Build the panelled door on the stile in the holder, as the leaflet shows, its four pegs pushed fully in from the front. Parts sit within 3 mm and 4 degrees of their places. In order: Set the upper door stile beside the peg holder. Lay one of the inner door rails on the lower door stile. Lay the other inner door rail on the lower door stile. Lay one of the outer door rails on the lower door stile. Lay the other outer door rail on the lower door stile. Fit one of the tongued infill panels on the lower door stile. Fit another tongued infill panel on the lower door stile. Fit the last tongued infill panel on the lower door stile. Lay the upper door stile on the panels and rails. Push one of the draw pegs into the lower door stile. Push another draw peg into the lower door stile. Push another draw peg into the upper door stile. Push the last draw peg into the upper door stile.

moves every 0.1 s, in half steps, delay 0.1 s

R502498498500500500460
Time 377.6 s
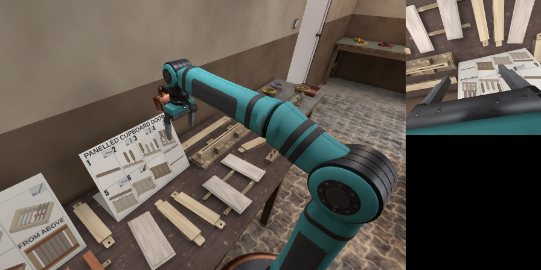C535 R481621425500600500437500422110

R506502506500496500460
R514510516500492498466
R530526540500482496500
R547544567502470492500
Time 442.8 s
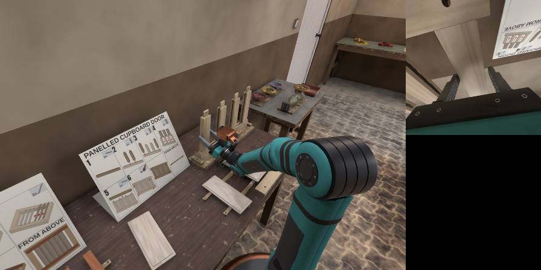C535 R505652468427471562435500424066

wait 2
R510496488
R522492478
R540478462
R553460453
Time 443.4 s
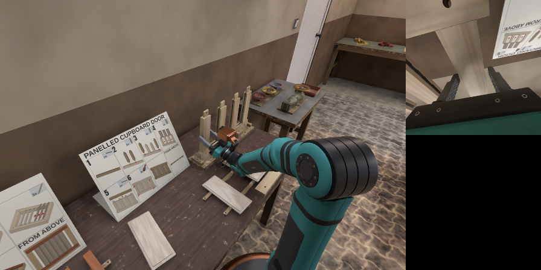C535 R506651467427471562435500424066

R547438459
R532424470
R516430484
R506444492
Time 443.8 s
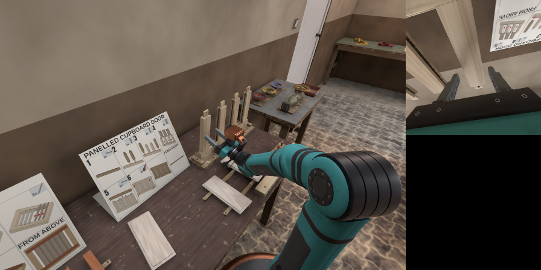C535 R513644461427471562435500424066

R502464496
R502480498502500500500
hold
hold
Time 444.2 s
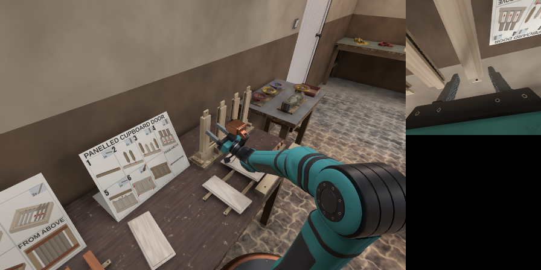C535 R514637460427471562435500424066

hold
hold
B499497500
B499491500
B497483500
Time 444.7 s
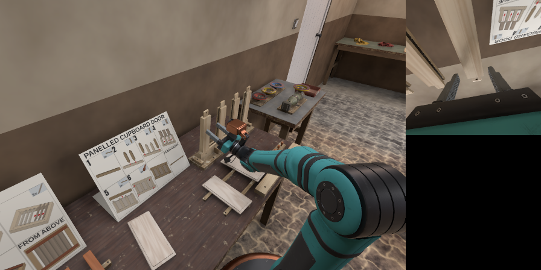C535 R514637461427471562435501424066

B496476500
B495469500
B494462499
B493456499
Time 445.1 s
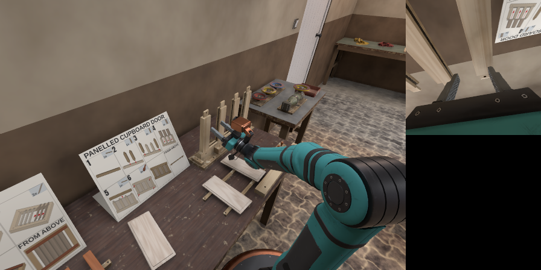C535 R520637466427471562435501424066

B492450499
B491445500
B490440499
B489435499
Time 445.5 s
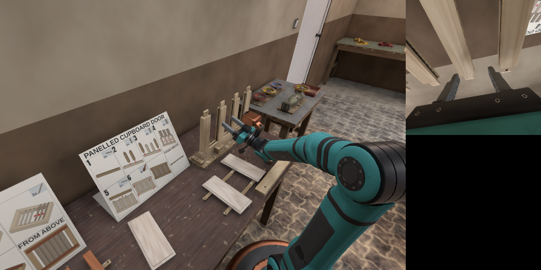C535 R537637481427471562435501424066

B489431499
B488428499
B488426499
B487423499
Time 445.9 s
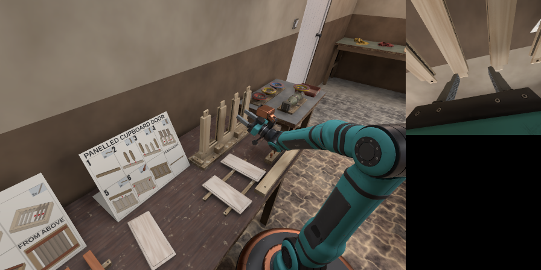C535 R556637497427471562435501424066

B487422499
B487421499
B487421499
B487422499
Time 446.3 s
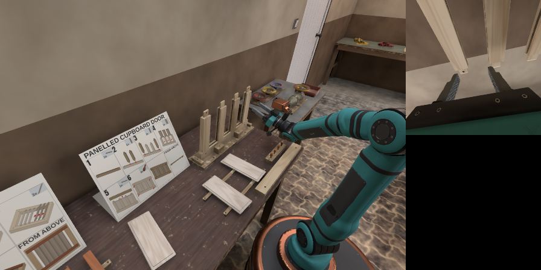C535 R580637518428471563435500424066

B488423499
B488426499
B488428499
B488432499
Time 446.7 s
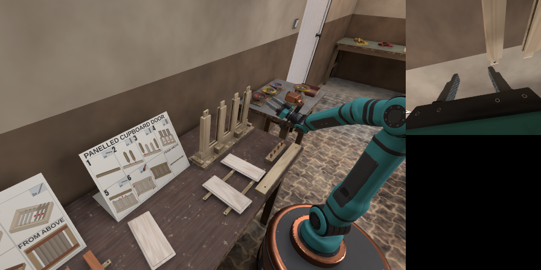C535 R606638542428471563434500425066

B490435499
B491440500
B491445500
B491451500
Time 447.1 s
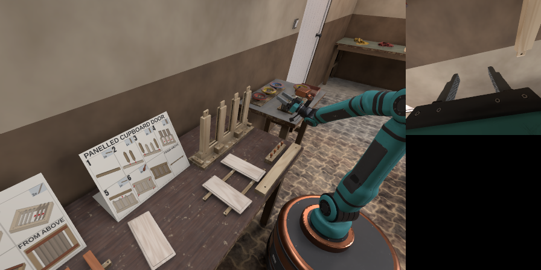C535 R624637557428471563434500425066

R500496496 B493457499
B494463499
B495469499
B496476500
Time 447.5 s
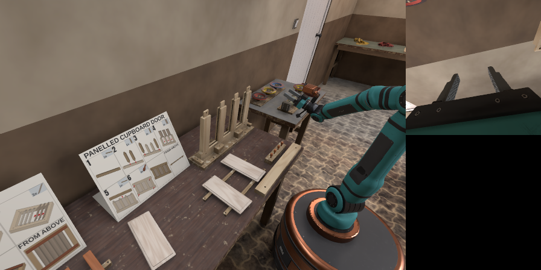C535 R638637568428471563434500425066

B498484500
B499491500
hold
hold
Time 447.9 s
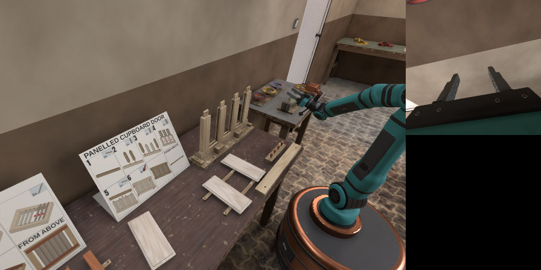C535 R643637574428471563434501425066

hold
hold
hold
R494500484498494498480
R484504464492484494500
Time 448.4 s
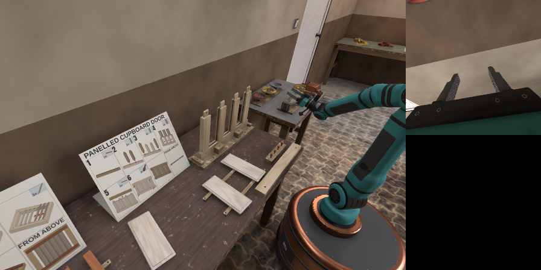C535 R643637573428471563434500425066

R467510428484468488500
R449514393476454480500
R434522359468442468500
R426526335463436458500
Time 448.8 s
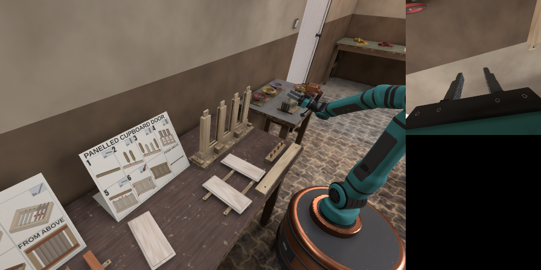C535 R639639566420478555444498417046

R424532321459434446500
R426536315459436438500
R428538315463438428500
R434538319469442422500
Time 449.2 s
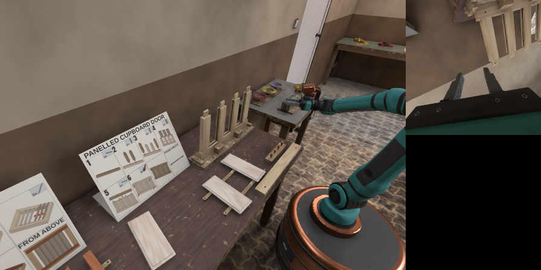C535 R628643541404507527472490404046

R442534329477448420500
R450532341483452422500
R456528355491458426500
R462526370499462432500
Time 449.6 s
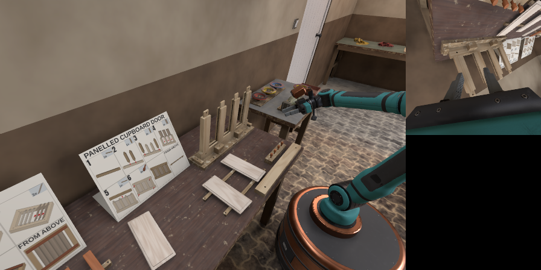C535 R618649515412547497494482402046

R465524378505466436500
R467520388511468442500
R469520396515470446500
R469518402519472450500
